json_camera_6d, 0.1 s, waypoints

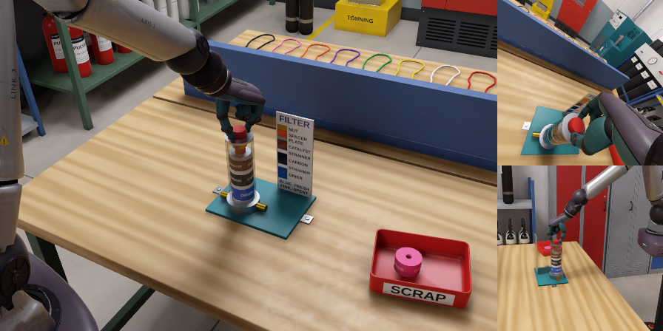R -19 -70 1052, 3 81 58, 78 -39 50, 13, tips 15 27 124, 15 66 125, 7 45 63, -10 42 56, -22 42 51. Base. Camera 762, -5 -81 -59
{"arm": {"position": [-0.019, -0.070, 1.052], "rotation": [-0.627, -0.439, 0.643, 0.778, -0.386, 0.496], "gripper": 0.013, "thumb": [0.015, 0.027, 0.124], "index": [0.015, 0.066, 0.125], "middle": [0.007, 0.045, 0.063], "ring": [-0.010, 0.042, 0.056], "little": [-0.022, 0.042, 0.051]}, "base": [0.000, 0.000, 0.000]}

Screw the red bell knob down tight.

{"arm": {"position": [-0.019, -0.071, 1.052], "rotation": [-0.147, -0.572, 0.807, 0.988, -0.121, 0.094], "gripper": 0.001, "thumb": [0.019, 0.045, 0.119], "index": [0.018, 0.049, 0.120], "middle": [0.007, 0.045, 0.062], "ring": [-0.009, 0.041, 0.057], "little": [-0.021, 0.040, 0.052]}, "base": [-0.001, 0.000, 0.000]}
